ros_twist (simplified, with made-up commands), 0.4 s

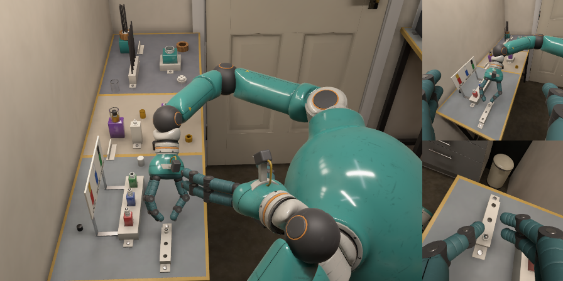R 438 95 81, -17 71 -68, 80 50 32, 20, tips 0 -19 145, 12 18 147, -12 18 146. L 271 204 373, 64 -69 -33, -76 -62 -17, 126, tips 0 75 145, 12 -74 147, -12 -74 147. Base. Camera 164 754 937, 18 -73 -66, -97 -24 0

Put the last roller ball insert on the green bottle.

right_twist: {linear: {x: -0.007, y: 0.002, z: -0.050}, angular: {x: -0.01, y: 0.00, z: 0.08}}
right_gripper: {position: 0.020}
right_thumb: {thumb_x: 0.000, thumb_y: 0.000, thumb_z: 0.000}
right_index: {index_x: 0.000, index_y: 0.000, index_z: 0.000}
right_middle: {middle_x: 0.000, middle_y: 0.000, middle_z: 0.000}
left_twist: {linear: {x: 0.000, y: 0.000, z: 0.000}, angular: {x: 0.00, y: 0.00, z: 0.00}}
left_gripper: {position: 0.126}
left_thumb: {thumb_x: 0.000, thumb_y: 0.000, thumb_z: 0.000}
left_index: {index_x: 0.000, index_y: 0.000, index_z: 0.000}
left_middle: {middle_x: 0.000, middle_y: 0.000, middle_z: 0.000}
cmd_vel: {linear: {x: 0.000, y: 0.000}, angular: {z: 0.000}}
